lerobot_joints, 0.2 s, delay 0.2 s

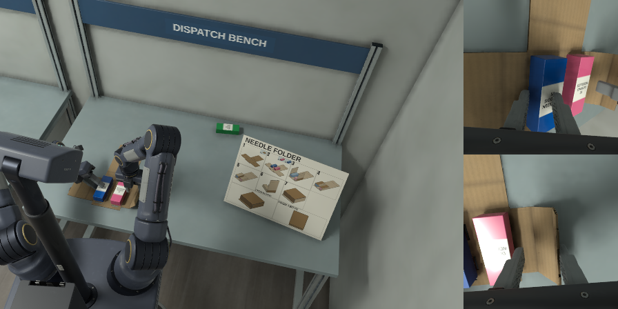R joints -14 47 6 106 -40 42 61, 427 -76 53, 0 -3 -100, -17 -99 3, 43. L joints 20 54 19 100 5 37 -19, 451 76 30, -10 -63 -77, -13 -76 64, 30. Torso joints 575. Base. Camera -513 -381 1462, 64 -4 -77, 3 -100 8
{"right_j1.pos": -13.7, "right_j2.pos": 46.8, "right_j3.pos": 6.3, "right_j4.pos": 106.4, "right_j5.pos": -39.6, "right_j6.pos": 41.5, "right_j7.pos": 61.3, "right_grip.pos": 39, "left_j1.pos": 19.9, "left_j2.pos": 53.7, "left_j3.pos": 19.4, "left_j4.pos": 99.6, "left_j5.pos": 4.8, "left_j6.pos": 36.8, "left_j7.pos": -19.3, "left_grip.pos": 27, "t1.pos": 575.4, "forward.pos": 0.0, "left.pos": 0.0, "turn_left.pos": 0.0}

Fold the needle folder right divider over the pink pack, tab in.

{"right_j1.pos": -13.1, "right_j2.pos": 47.6, "right_j3.pos": 6.8, "right_j4.pos": 106.4, "right_j5.pos": -39.4, "right_j6.pos": 39.8, "right_j7.pos": 60.7, "right_grip.pos": 0, "left_j1.pos": 19.2, "left_j2.pos": 54.0, "left_j3.pos": 18.9, "left_j4.pos": 99.8, "left_j5.pos": 4.5, "left_j6.pos": 36.1, "left_j7.pos": -18.8, "left_grip.pos": 27, "t1.pos": 574.0, "forward.pos": 0.0, "left.pos": 0.1, "turn_left.pos": 0.1}
